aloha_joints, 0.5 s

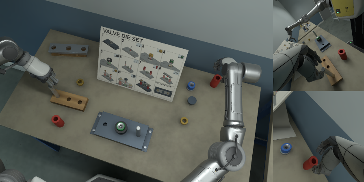R joints 70 56 -48 54 88 -65 -18, 825 -448 109, 0 0 -100, 90 44 0, 49, tips 13 18 134, 26 83 136, 7 83 136, -11 43 71. L joints 104 88 -95 107 144 -68 -65, 536 318 183, 0 0 -100, 8 100 0, 29, tips 15 -28 134, 25 -73 136, 7 -73 135, -11 -43 71. Torso joints 667. Base. Camera 174 -203 1157, 40 11 -91, 26 -97 -1
[1.810, 1.533, -1.654, 1.873, 2.509, -1.179, -1.142, 0.28, 0.015, -0.028, 0.134, 0.025, -0.073, 0.136, 0.007, -0.073, 0.135, -0.011, -0.043, 0.071, 1.226, 0.980, -0.836, 0.947, 1.540, -1.141, -0.316, 0.47, 0.013, 0.018, 0.134, 0.026, 0.083, 0.136, 0.007, 0.083, 0.136, -0.011, 0.043, 0.071, 0.667, 0.000, 0.000, 0.000]

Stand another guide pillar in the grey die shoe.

[1.786, 1.534, -1.657, 1.893, 2.490, -1.147, -1.151, 0.28, 0.015, -0.028, 0.134, 0.025, -0.073, 0.135, 0.007, -0.073, 0.135, -0.011, -0.043, 0.071, 1.227, 0.980, -0.836, 0.946, 1.540, -1.141, -0.317, 0.47, 0.013, 0.018, 0.134, 0.026, 0.083, 0.136, 0.007, 0.083, 0.135, -0.011, 0.043, 0.071, 0.667, 0.000, 0.000, 0.000]
